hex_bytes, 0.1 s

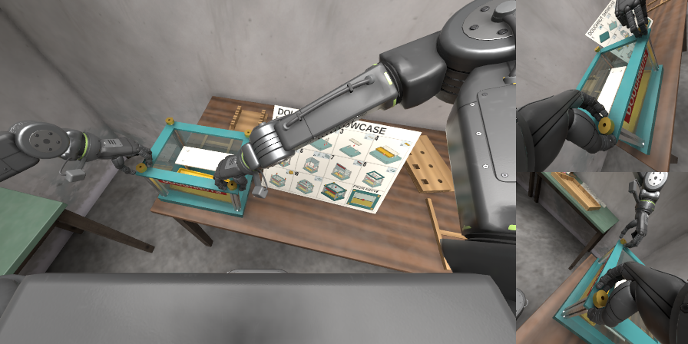R -67 455 234, 3 100 -1, -98 3 21, 33, tips 13 16 104, 20 61 105, 6 62 105, -8 34 50, -18 33 46. L -332 453 294, -1 100 -1, -74 -2 -67, 32, tips 13 -18 105, 20 -61 106, 5 -63 106, -8 -34 50, -18 -34 45. Base. Head 0 58. Camera 664, 0 85 52, 100 0 0

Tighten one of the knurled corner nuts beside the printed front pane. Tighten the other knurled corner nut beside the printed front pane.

7F480E7FF7FA7F671A9268008008008008008008008008008008008008008008008008008007FF80070095680080080080080080080080080080080080080680380C800800800800800
